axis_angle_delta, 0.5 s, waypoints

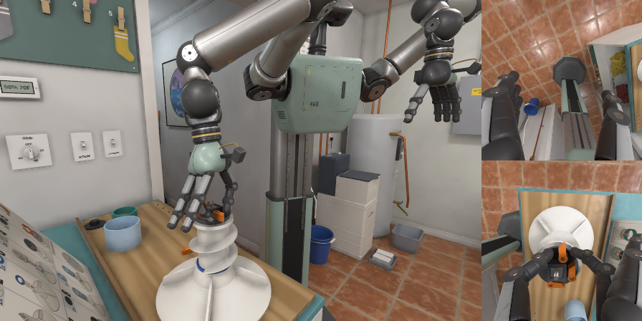R 412 -459 225, 13 11 -99, 57 -82 -1, 27, tips 0 -23 145, 23 102 130, 0 21 146, -23 99 132. L 382 153 412, 0 0 -100, 0 -100 0, 126, tips 0 76 145, 23 -74 147, 0 -74 147, -23 -74 147. Base. Camera 856 -541 425, -94 28 -20, 28 96 -1

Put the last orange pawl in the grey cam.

right position: -0.9 2.7 0.2; thumb: 0.0 0.0 0.0; index: 0.0 0.1 -0.1; middle: 0.0 0.0 0.0; ring: 0.0 0.2 -0.1
left position: 0.0 0.0 0.0
base: 0.0 0.0 0.0
